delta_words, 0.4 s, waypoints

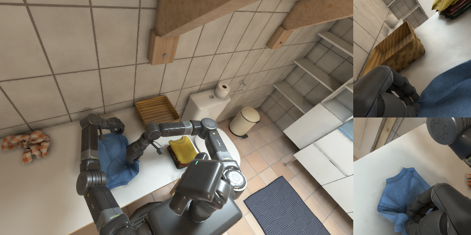R -13 923 412, 5 100 2, -81 5 -59, 0, tips 15 43 122, 21 58 125, 4 56 124, -12 52 122, -27 55 109. L -137 957 594, 17 98 10, -82 20 -54, 0, tips 16 -42 123, 21 -57 125, 4 -56 125, -12 -52 122, -27 -54 109. Base. Camera 994, 18 76 62, 97 -23 0

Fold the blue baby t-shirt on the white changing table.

R left 34 up 9 near 17 tipaway 3 cw 7 tipright 4 open 1t501506498i500494498m500499500r500500500l500500500 L left 9 up 5 near 5 tipaway 3 cw 2 tipright 4t500494498i499506498m500501499r500500500l500500500 B500500500
